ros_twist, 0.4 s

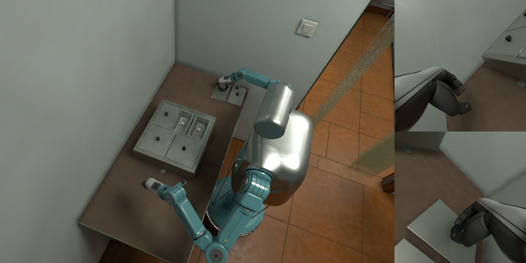R 391 -564 32, 1 0 -100, 100 0 1, 15, tips 16 30 124, 21 61 125, 4 59 125. L 491 332 208, 20 -3 -98, -97 14 -20, 28, tips 15 -25 125, 22 -69 125, 4 -69 126. Base. Camera 227 656 1426, 12 -50 -86, -93 -35 7

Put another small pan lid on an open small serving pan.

right_twist: {linear: {x: 0.010, y: 0.020, z: 0.111}, angular: {x: 0.00, y: 0.00, z: 0.00}}
right_gripper: {position: 0.000}
right_thumb: {thumb_x: 0.000, thumb_y: 0.003, thumb_z: 0.000}
right_index: {index_x: 0.001, index_y: -0.003, index_z: -0.002}
right_middle: {middle_x: 0.002, middle_y: -0.002, middle_z: 0.000}
left_twist: {linear: {x: 0.000, y: 0.000, z: 0.000}, angular: {x: 0.00, y: 0.00, z: 0.00}}
left_gripper: {position: 0.029}
left_thumb: {thumb_x: 0.000, thumb_y: 0.000, thumb_z: 0.000}
left_index: {index_x: 0.000, index_y: 0.000, index_z: 0.000}
left_middle: {middle_x: 0.000, middle_y: 0.000, middle_z: 0.000}
cmd_vel: {linear: {x: 0.000, y: 0.000}, angular: {z: 0.000}}
